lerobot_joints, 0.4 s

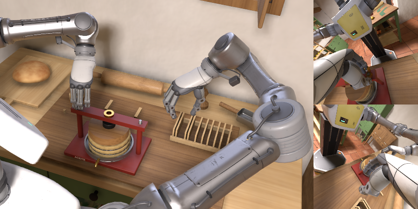R joints 103 66 -105 76 -27 83 81, 600 -224 223, 0 0 -100, -46 89 0, 44, tips 14 21 134, 25 81 136, 7 81 135, -11 82 132. L joints 94 48 -71 89 139 -99 -92, 566 108 180, 0 0 -100, 93 36 0, 23, tips 15 -31 134, 24 -73 135, 7 -68 135, -12 -65 131. Torso joints 654. Base. Camera -257 -379 929, 75 21 -62, 33 -94 7
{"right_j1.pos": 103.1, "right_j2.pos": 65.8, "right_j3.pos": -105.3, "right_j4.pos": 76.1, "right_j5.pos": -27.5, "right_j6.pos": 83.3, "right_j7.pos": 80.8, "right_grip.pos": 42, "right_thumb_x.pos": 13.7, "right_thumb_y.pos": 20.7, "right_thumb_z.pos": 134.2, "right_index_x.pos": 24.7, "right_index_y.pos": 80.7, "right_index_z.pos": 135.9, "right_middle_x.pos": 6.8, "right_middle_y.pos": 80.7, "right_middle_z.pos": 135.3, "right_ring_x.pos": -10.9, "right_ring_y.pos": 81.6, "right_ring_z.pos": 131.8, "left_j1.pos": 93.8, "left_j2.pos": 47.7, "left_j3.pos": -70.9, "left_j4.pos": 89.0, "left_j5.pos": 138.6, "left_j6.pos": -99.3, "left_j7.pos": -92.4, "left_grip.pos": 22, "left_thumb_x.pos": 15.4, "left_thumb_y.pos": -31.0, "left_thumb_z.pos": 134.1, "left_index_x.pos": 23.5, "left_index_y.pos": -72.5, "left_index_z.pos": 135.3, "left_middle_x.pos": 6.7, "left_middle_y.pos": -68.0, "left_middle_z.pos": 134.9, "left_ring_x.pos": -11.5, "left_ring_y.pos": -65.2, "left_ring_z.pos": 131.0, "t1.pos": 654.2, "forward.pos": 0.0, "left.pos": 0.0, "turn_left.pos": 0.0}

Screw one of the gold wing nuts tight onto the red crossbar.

{"right_j1.pos": 103.6, "right_j2.pos": 62.4, "right_j3.pos": -104.7, "right_j4.pos": 74.8, "right_j5.pos": -26.7, "right_j6.pos": 81.8, "right_j7.pos": 83.4, "right_grip.pos": 31, "right_thumb_x.pos": 14.7, "right_thumb_y.pos": 26.1, "right_thumb_z.pos": 134.2, "right_index_x.pos": 24.7, "right_index_y.pos": 73.3, "right_index_z.pos": 135.4, "right_middle_x.pos": 6.8, "right_middle_y.pos": 75.2, "right_middle_z.pos": 135.3, "right_ring_x.pos": -11.6, "right_ring_y.pos": 74.9, "right_ring_z.pos": 130.8, "left_j1.pos": 93.8, "left_j2.pos": 48.8, "left_j3.pos": -70.5, "left_j4.pos": 89.7, "left_j5.pos": 139.1, "left_j6.pos": -97.3, "left_j7.pos": -89.1, "left_grip.pos": 27, "left_thumb_x.pos": 15.1, "left_thumb_y.pos": -28.7, "left_thumb_z.pos": 134.2, "left_index_x.pos": 23.5, "left_index_y.pos": -74.6, "left_index_z.pos": 135.8, "left_middle_x.pos": 6.8, "left_middle_y.pos": -70.4, "left_middle_z.pos": 134.9, "left_ring_x.pos": -11.5, "left_ring_y.pos": -67.6, "left_ring_z.pos": 131.1, "t1.pos": 654.2, "forward.pos": 0.1, "left.pos": 0.1, "turn_left.pos": 0.0}
